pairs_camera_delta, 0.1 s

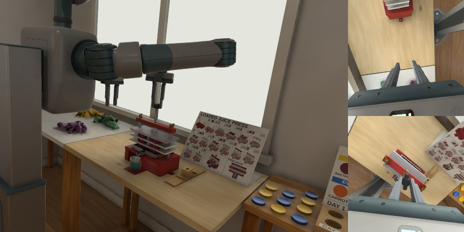R -85 -52 1197, -12 97 22, 98 15 -13, 27. L -372 -73 1426, -11 97 22, -63 10 -77, 44. Base. Camera 542, 11 -97 -22

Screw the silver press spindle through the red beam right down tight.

R: position x=+0 y=+5 z=+1 rotation rx=+0.0 ry=+0.0 rz=-0.1 grip=-27 | L: position x=+0 y=+0 z=+0 | base forward=+0 left=+0 turn_left=+0.0
